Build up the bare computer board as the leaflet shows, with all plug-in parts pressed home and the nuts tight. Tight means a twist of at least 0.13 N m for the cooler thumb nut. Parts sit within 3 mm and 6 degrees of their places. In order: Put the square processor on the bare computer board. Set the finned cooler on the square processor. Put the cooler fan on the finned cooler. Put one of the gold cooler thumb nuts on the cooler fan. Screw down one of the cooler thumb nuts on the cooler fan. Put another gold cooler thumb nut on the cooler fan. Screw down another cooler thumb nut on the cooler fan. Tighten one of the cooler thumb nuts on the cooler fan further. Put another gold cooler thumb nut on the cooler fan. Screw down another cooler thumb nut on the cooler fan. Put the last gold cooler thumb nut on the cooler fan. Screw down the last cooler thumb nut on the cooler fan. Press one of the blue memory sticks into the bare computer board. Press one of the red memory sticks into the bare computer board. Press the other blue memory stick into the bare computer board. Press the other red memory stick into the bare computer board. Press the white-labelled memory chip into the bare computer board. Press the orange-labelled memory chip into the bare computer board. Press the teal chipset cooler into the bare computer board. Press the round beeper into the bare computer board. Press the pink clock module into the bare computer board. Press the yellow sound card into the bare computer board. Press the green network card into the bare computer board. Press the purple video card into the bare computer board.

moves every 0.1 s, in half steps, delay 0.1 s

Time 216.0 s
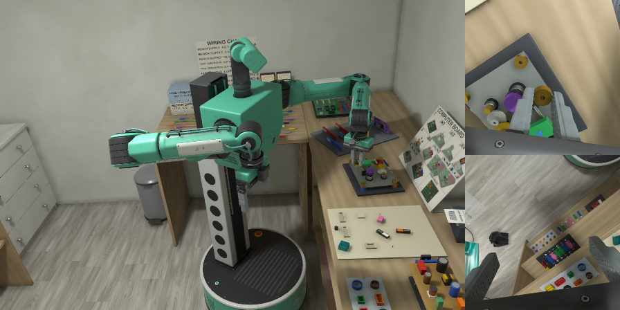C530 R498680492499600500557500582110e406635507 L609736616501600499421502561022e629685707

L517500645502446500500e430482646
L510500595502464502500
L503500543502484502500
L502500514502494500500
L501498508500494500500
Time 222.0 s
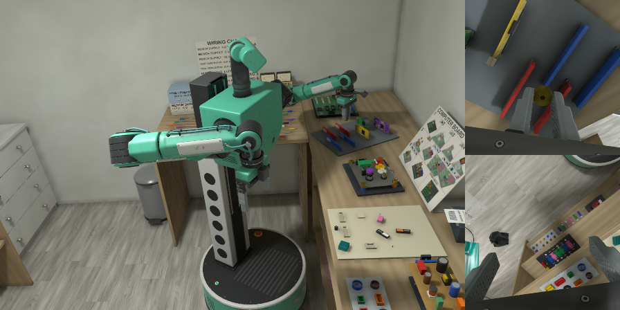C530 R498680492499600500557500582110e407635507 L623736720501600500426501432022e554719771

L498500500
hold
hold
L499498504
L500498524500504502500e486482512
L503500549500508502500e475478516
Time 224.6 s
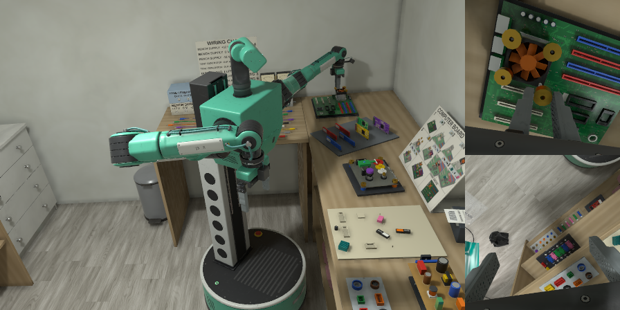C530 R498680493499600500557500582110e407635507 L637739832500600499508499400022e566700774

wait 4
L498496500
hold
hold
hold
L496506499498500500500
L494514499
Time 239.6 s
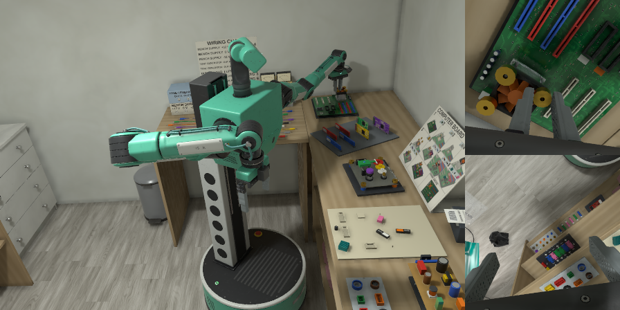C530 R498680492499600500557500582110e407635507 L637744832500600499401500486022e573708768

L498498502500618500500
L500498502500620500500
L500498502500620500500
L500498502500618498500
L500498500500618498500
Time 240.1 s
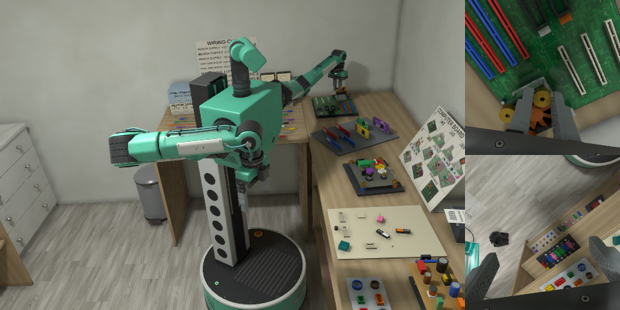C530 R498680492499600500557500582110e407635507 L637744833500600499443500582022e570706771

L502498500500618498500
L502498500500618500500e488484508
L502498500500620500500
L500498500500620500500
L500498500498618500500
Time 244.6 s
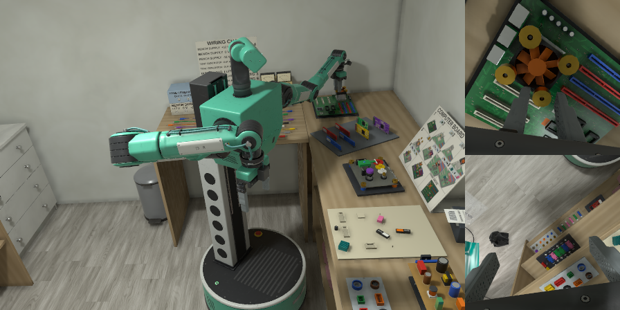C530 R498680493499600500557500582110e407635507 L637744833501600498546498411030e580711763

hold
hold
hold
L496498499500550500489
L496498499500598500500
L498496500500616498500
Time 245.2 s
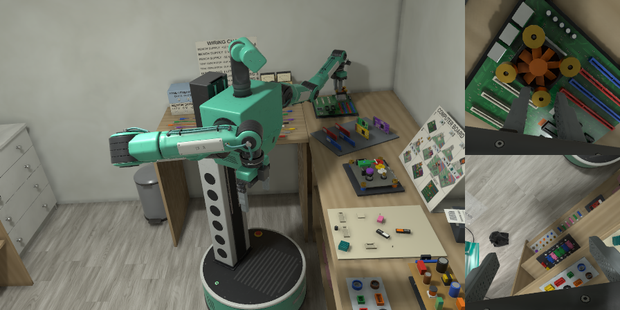C530 R498680493499600500557500582110e407635507 L637745833500600499524499403022e579711764

L498496500500620498494e479492515
L498496500500620500500
L498496500500618500500
L498496500500618500500
L498496500500620500500
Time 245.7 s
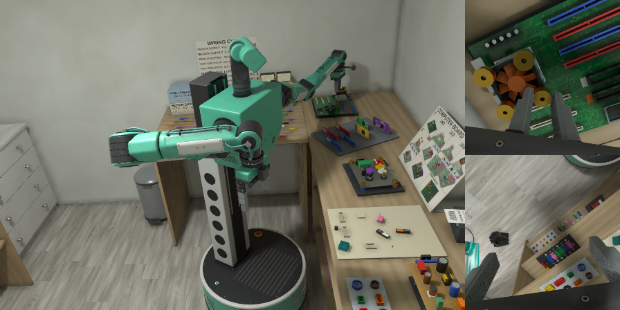C530 R498680492499600500557500582110e407635507 L637744833500600499432499427022e575710767

L498498500500620500500
L498498500500618500500e483488513
L500498502500618500500
L500498502500620500500
L500498502500620500500
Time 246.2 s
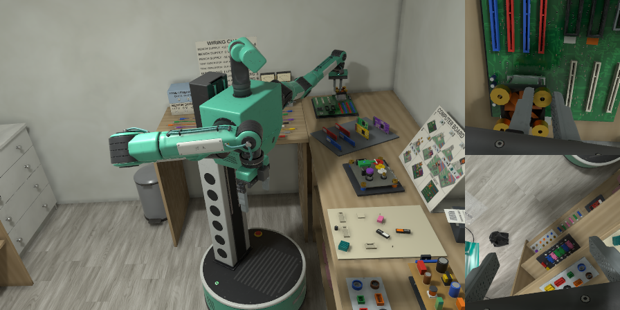C530 R498680492499600500557500582110e407635507 L637744833500600499404500529022e571707770

L500498500500618500500
L500498500500618500500
L500498500500620500500
L500498500500620500500e488484510
L500498500500618500500
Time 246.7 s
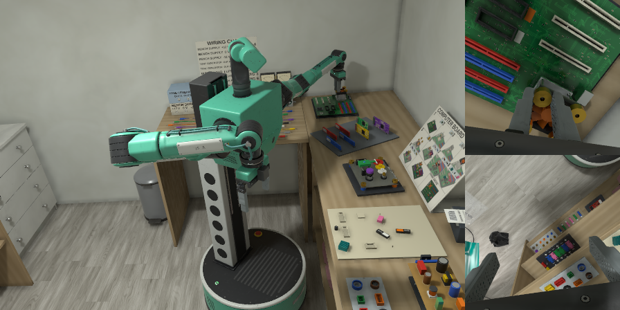C530 R498680492499600500557500582110e407635507 L637744833500600500495500600022e568704772

L500498500500618500500
L500498498498620500500
L500498498498620500500
L500498498498618500500
L500498498500618500500
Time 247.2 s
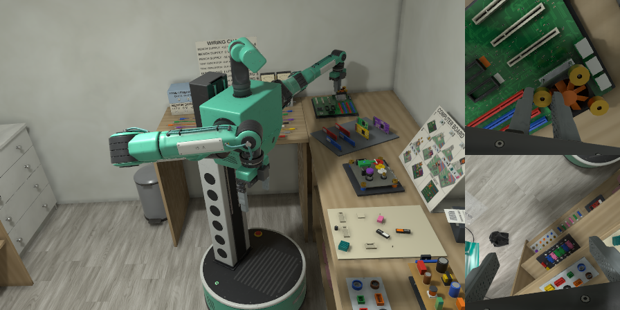C530 R498680493499600500557500582110e407635507 L637745833500600500587500549022e566701774

L498498498500620500500e493486507
L498498498498620500500
L498498498498610500500
L498498498500570500500
hold
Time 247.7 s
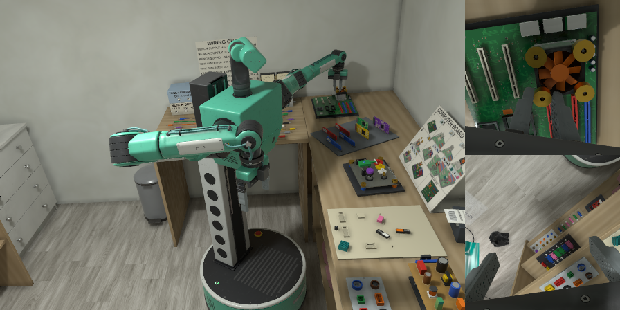C530 R498680493499600500557501582110e407635507 L637745833500600499586499449022e565698775

hold
hold
L498498498500450500510
L498498498500400500508
L498498498500382500500
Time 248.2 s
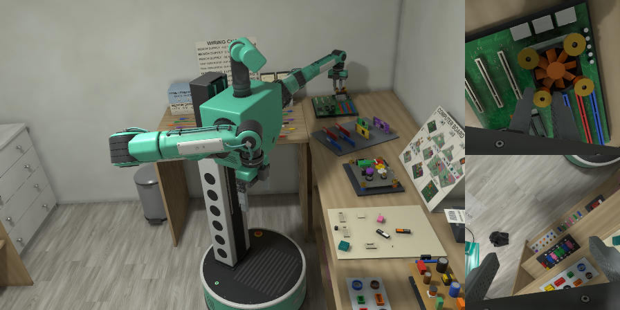C530 R498680493499600500557500582110e407635507 L637745833500600499594499467022e566699774

L498498498500380500500e503508496
L498498498500378500500
L498498498500378500500
L498498500500378498500
L498498500500380498500
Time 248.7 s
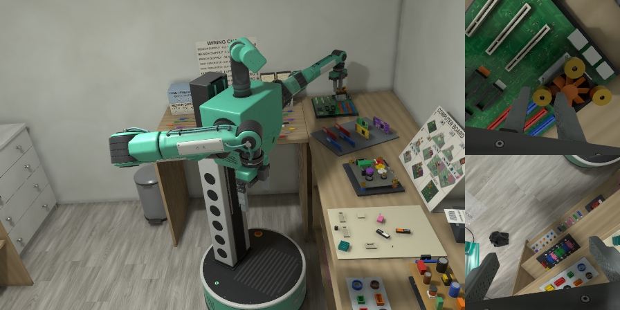C530 R498680492499600500557500582110e407635507 L637745833500600499572500570030e567702773

L498496500500382500500e507506495
L498496500500382500500
L496496499500380500500
L496498499500380500500
L498498500500382500500
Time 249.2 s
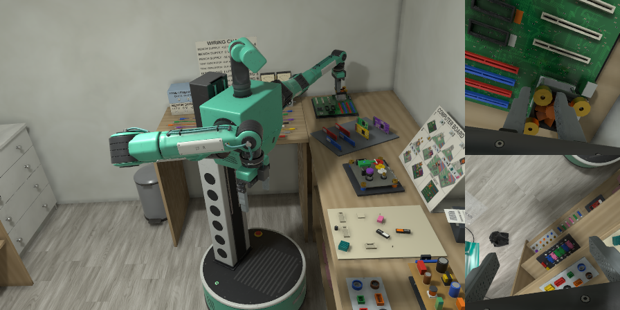C530 R498680493499600500557500582110e407635507 L637744833500600500468500595030e569705771

L498498500500382500500
L498498500500382500500e509504494
L498498500500382500500
L496496499500382500500
L498496498500380500500
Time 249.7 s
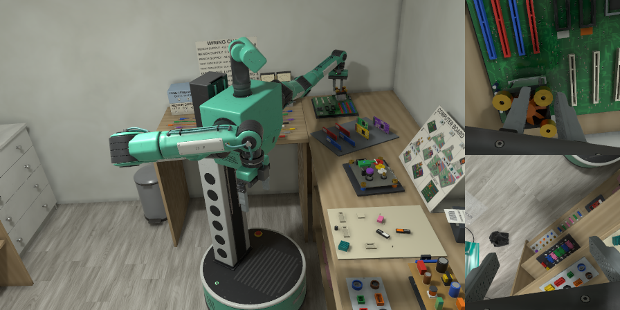C530 R498680493499600500557500582110e407635507 L637745833500600499401500515030e572707769

L498498498500380500500
L498498500500382500500
L496498499502382500500
L498496500502382500500e508510489
L498498500500382498500
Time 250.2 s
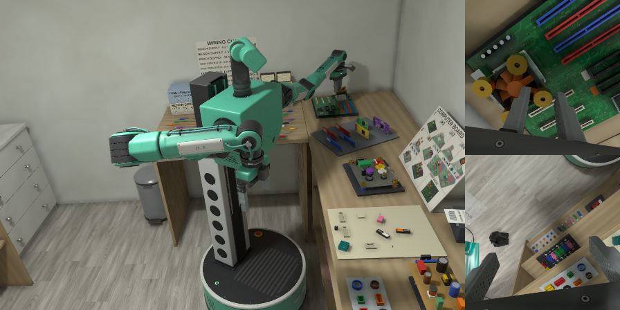C530 R498680493499600500557500582110e407635507 L637745833500600499434499424030e576710766

L498498502500380498500
L498498500500380500500
L498496500500390500500e512504492
L496496499500432500500
L496498499500474500500
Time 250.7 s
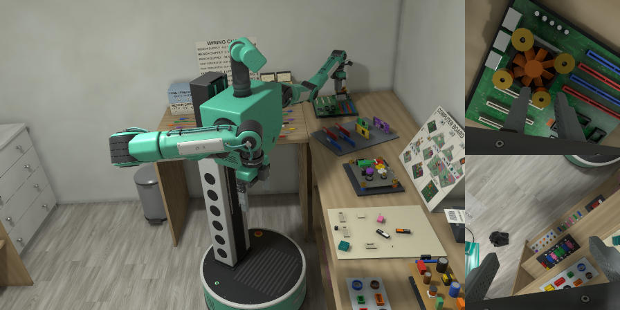C530 R498680492499600500557501582110e407635507 L637745833501600499537498407030e580712764

hold
hold
L498496500500544500489
L496496499500586500500
L496498499500602500500
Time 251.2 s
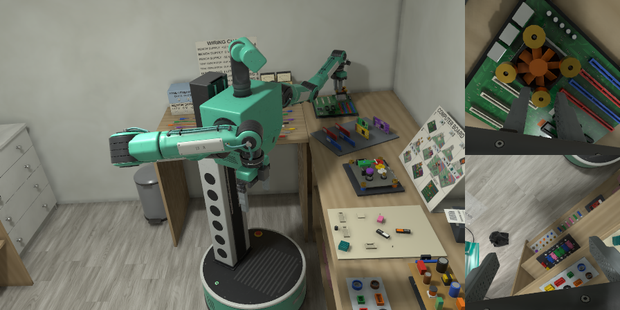C530 R498680492499600500557500582110e407635507 L637745833501600498536498407025e579712764

L496498499500604500495
L496498499500604500500
L496498499500602500500
L496498499500602500500e481492513
L498498500500604500500
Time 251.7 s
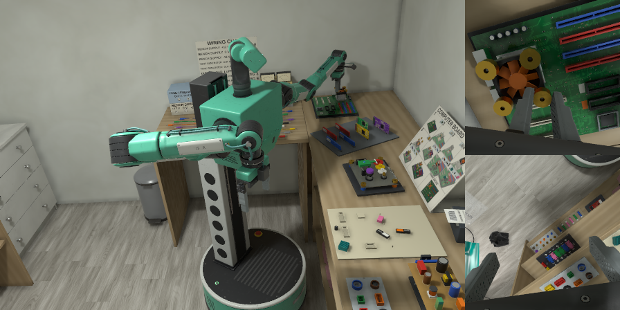C530 R498680492499600500557500582110e407635507 L637745832500600499437499423021e575710767

L498498502500604500500
L498498502500602500500
L498498502500602500500
L500498502500596500500
L500498502500560500500
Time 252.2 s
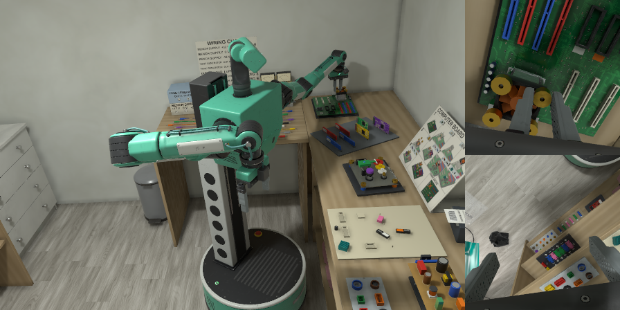C530 R498680492499600500557500582110e407635507 L637745832500600499400500507021e572707769

L500498502500522498500
hold
hold
L500498502502546500500
L500498502502594500500e488488510
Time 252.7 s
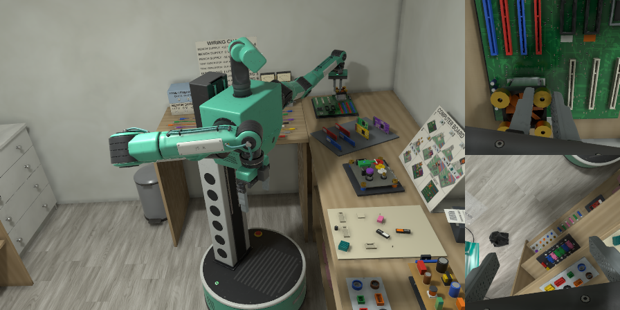C530 R498680492499600500557500582110e407635507 L637745832500600499404500529021e572707769

L500498502500612498500
L500498502500612498500
L502498502500612500500
L502498500500614500500
L502498500500614498500
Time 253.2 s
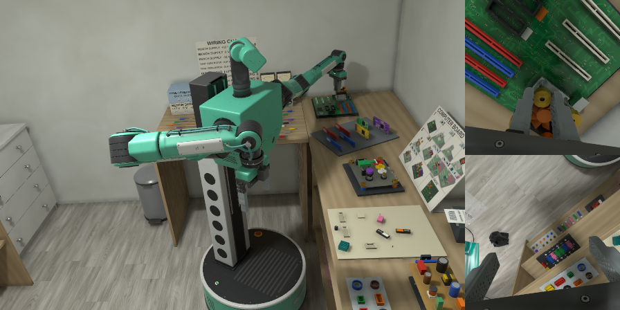C530 R498680492499600500557500582110e407635507 L637745833500600499476501597021e569704772

L500498500500614498500
L500498500500614498500e488488508
L500498498500614500500
L500498498500614500500
L500498498500614500500
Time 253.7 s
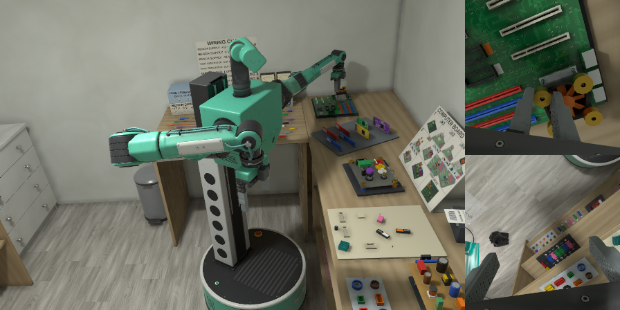C530 R498680493499600500557500582110e407635507 L637745833500600499573500568022e567701773

L498498500500614498500
L498498502500608498500
L500498500500568500500
L500498500500526500500
hold
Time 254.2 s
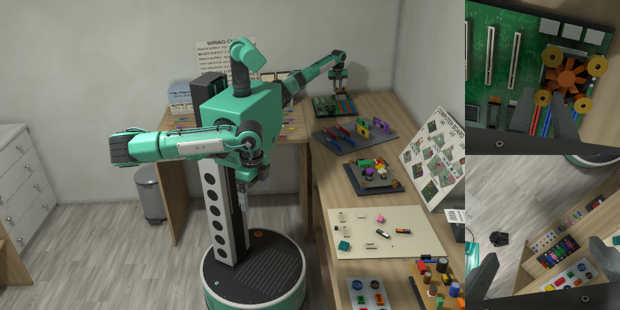C530 R498680493499600500557500582110e407635507 L637745833500600499600500493021e566700774

hold
L498498500500536500500
L498498500500570500500e495488505
L498498500500584498500
L498498500500580498500
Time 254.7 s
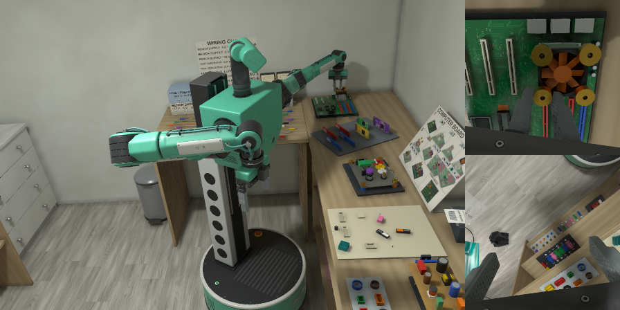C530 R498680493499600500557500582110e407635507 L637745833500600499595500468022e565698774

L498496500500550500500
hold
hold
hold
L498496500500454500510
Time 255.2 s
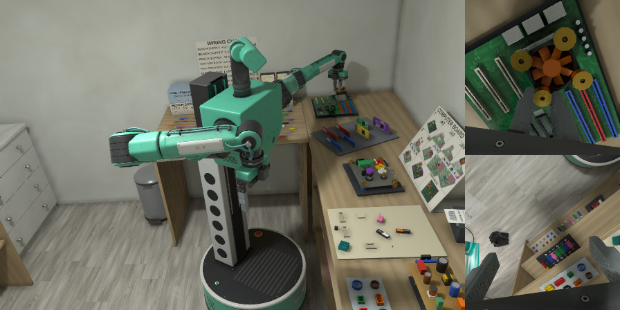C530 R498680493499600500557501582110e407635507 L637745833500600499576499435020e565698775

L498496500500406500500
L498496500500388498500
L498498500500388498500
L498498500500388500500e503506496
L498498500500386500500
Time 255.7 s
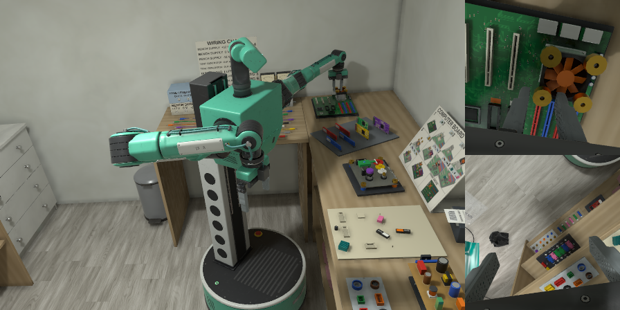C530 R498680493499600500557500582110e407635507 L637745833501600499600499505030e566700774

L498498500500386500500
L498498498500388500500
L498496500500388500500
L496498499500386500500e507506497
L496498499500386500500
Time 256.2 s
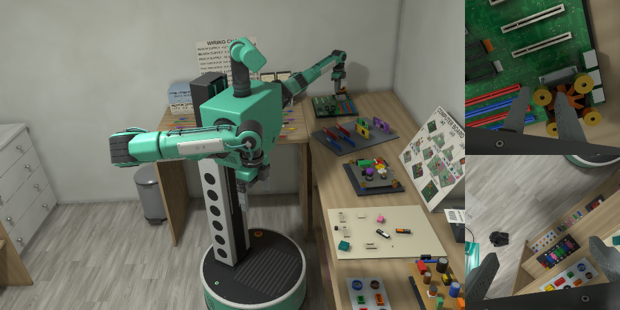C530 R498680493499600500557500582110e407635507 L637745833501600500545500589030e567703773

L498498500500388500500
L498496500500388500500
L498496500500394500500
L498498500500434500500
L496498499500476500500
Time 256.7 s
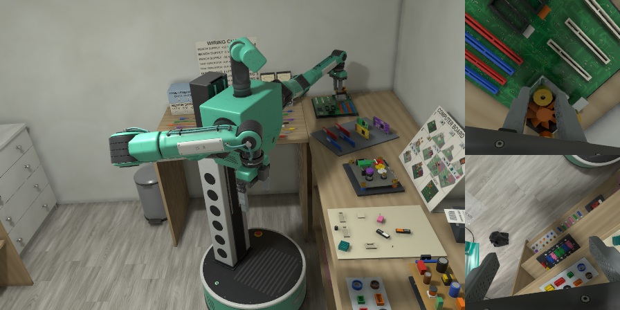C530 R498680493499600500557500582110e407635507 L637745833500600499440500580030e570705771

hold
hold
L498498500500550500488
L498498500500598500500
L498498500500616500500e486486510
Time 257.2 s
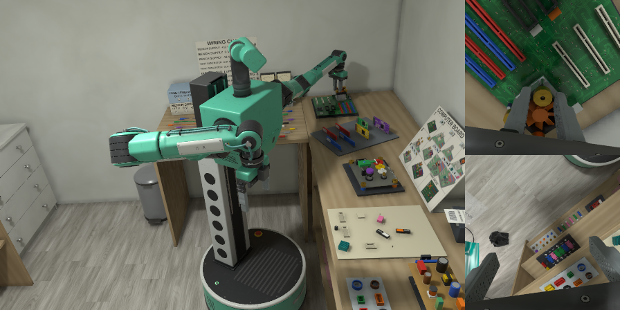C530 R498680493499600500557500582110e407635507 L637745833500600500448500586022e570705771

L498496500500608500494
L498496500500568500500
L498496500500526500500
hold
hold
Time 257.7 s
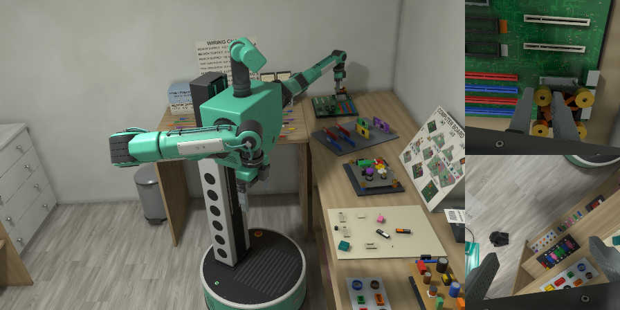C530 R498680493499600500557500582110e407635507 L637745833500600500518500598021e568703772

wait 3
L496496499
hold
hold
L496496499500538500500
L496496499500568500500
L498496500500552498500
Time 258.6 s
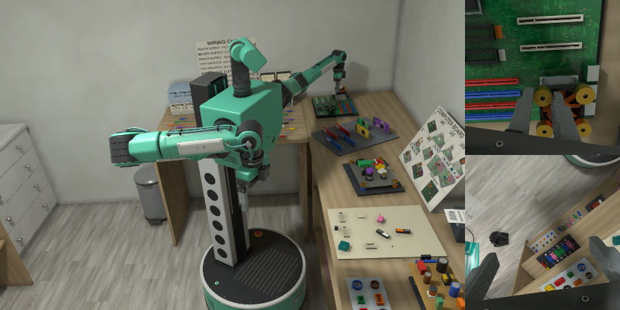C530 R498680493499600500557500582110e407635507 L637745833500600499542500591022e567702773

L498496500500520498500
hold
hold
L498496500500538500500
L498496500500568500500
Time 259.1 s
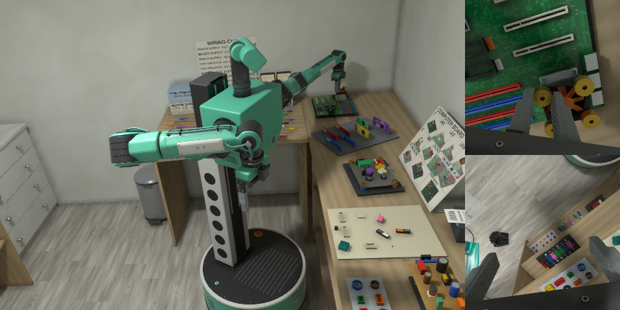C530 R498680493499600500557500582110e407635507 L637745833501600499559500581021e567702773

L498496500500550500500
hold
L498496500500506500500
hold
hold
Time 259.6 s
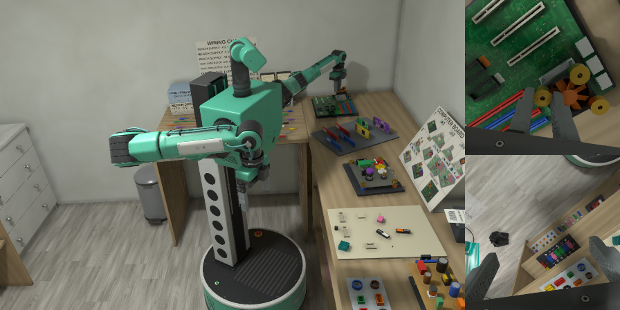C530 R498680493499600500557500582110e407635507 L637745833500600499575500566021e567701773

L498496500500538498500
L498496500500568498500
L498496500500552500500
L498496500500520500500
hold
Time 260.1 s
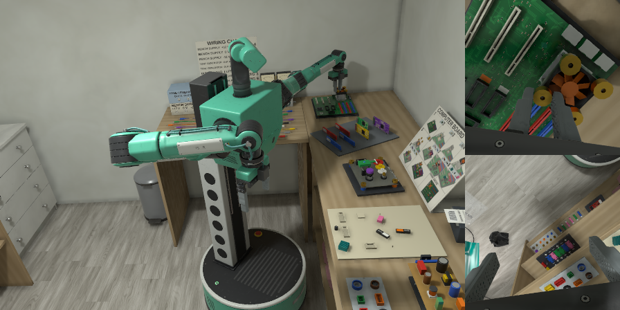C530 R498680493499600500557500582110e407635507 L637745833500600499592500539022e566701774

hold
L498496500500502500518
hold
hold
hold
L495490493
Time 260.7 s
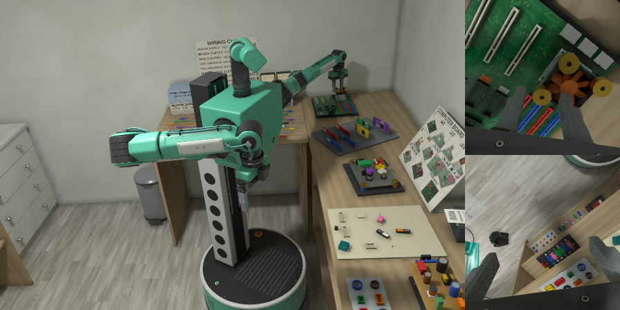C530 R498680493499600500557500582110e407635507 L637744833500600499593500537040e567700773

L493476481e477502506
L491468458
L486472430
L484484408
L483492389
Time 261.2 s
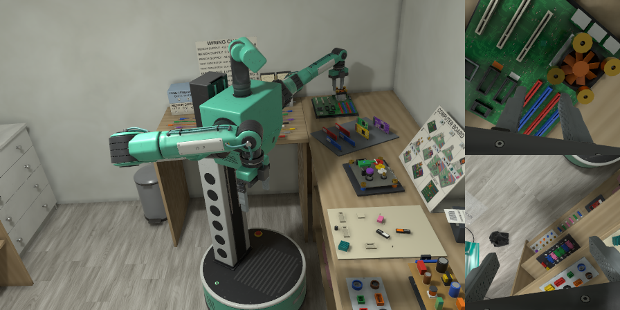C530 R498680493499600500557501582110e407635507 L635739821500600500593500537040e556707775

L480500381
L479506377e455548490
L479508377498502500500e451522500
L479508377e458516499
L479508377e470516497
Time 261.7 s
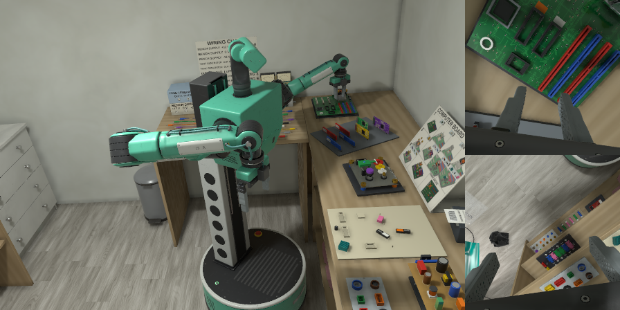C530 R498680492499600500557501582110e407635507 L630740790501600501593499537040e543717774

L481508377e473502501
L481510379e482502501
L479510378e493512495
L481508379
L481508379498502500500e508490503
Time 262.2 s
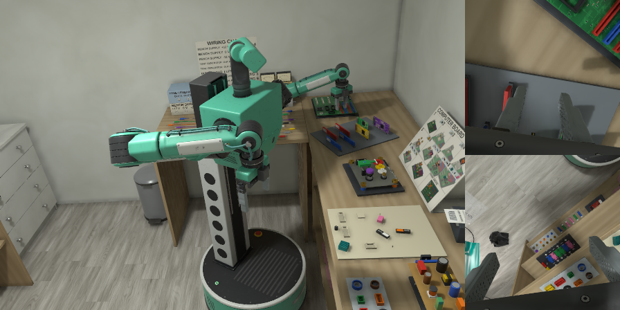C530 R498680492499600500557500582110e407635507 L626742761501600501593499537040e539719773

L481508379e513478508
L480508383e526486503
L484508396498500502500
L485506410
L488504429
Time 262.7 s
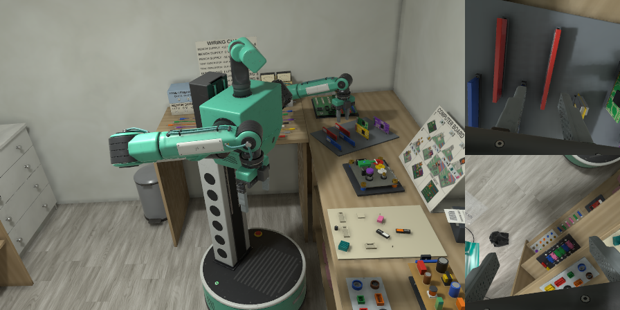C530 R498680492499600500557500582110e407635507 L621745730500600501593499536040e544716774

L491502448
L493502468
hold
L500498498
hold
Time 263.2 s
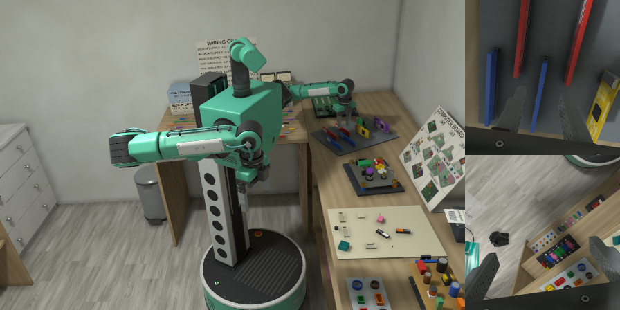C530 R498680492499600500557500582110e407635507 L619746717500600501593500536040e549716773

hold
hold
hold
L500502502
hold
hold
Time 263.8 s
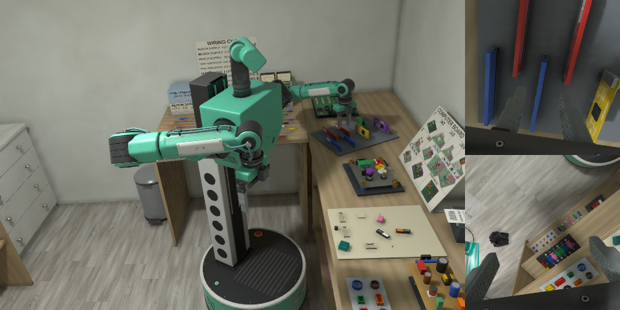C530 R498680492499600500557500582110e407635507 L620746717500600500593500536040e549716773

hold
Le499486506
Le500466514
Le501454518
Le501452516
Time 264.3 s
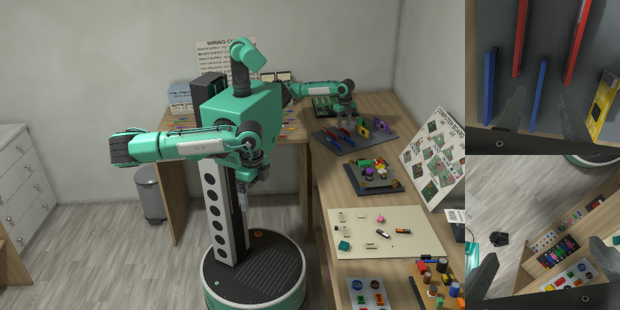C530 R498680492499600500557500582110e407635507 L620746718500600500593500536040e549710775

Le502452514
Le502454513
hold
Le499488504
hold
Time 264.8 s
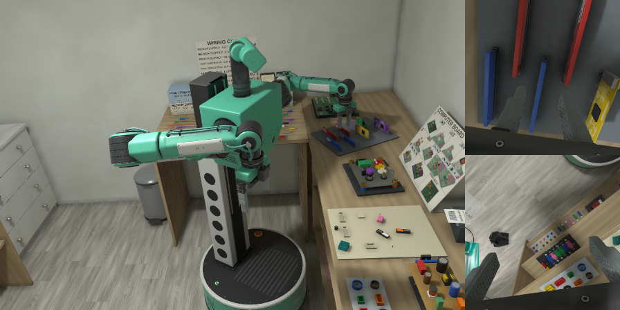C530 R498680492499600500557500582110e407635507 L620746717500600500593500536040e550701778

hold
L502512488500500500484e509512497
L504524476e518524491
L506530475e520530487
L506530477e516530489
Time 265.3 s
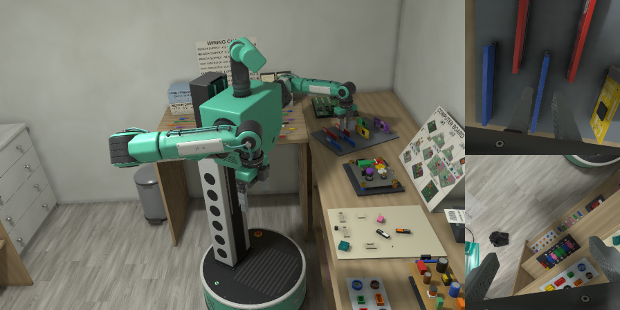C530 R498680492499600500557500582110e407635507 L621749714500600500593500536024e552703777

L505530483e510532490
L502528486e504532490
L501526494e499524492
L498522498e496510497
L498518500
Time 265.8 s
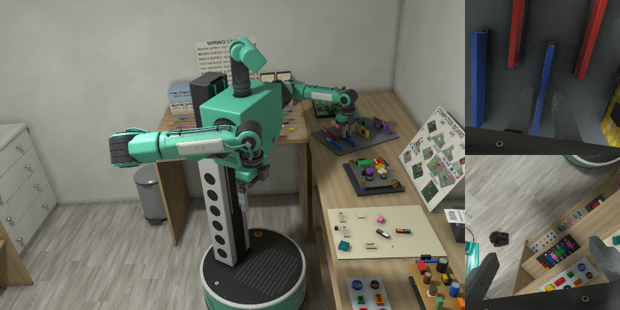C530 R498680492499600500557500582110e407635507 L622758710500600500593500536024e554711774

L498512502
L500506502
hold
L498498500500500498500
hold
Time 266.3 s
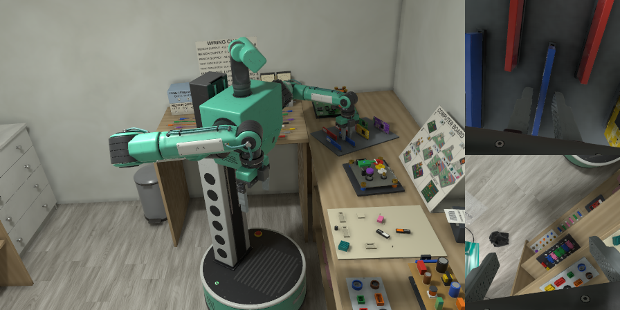C530 R498680492499600500557500582110e407635507 L622760710500600500593499536024e554711774

hold
L500498502500500500476
hold
hold
hold
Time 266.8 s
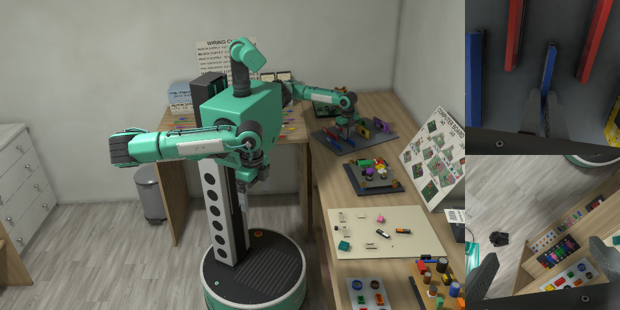C530 R498680492499600500557500582110e407635507 L622760710501600501593499536005e554711774

L498496500
L498476500
L497454506
L497448530498502500500
L497456560500504500500
L499468587500508500500
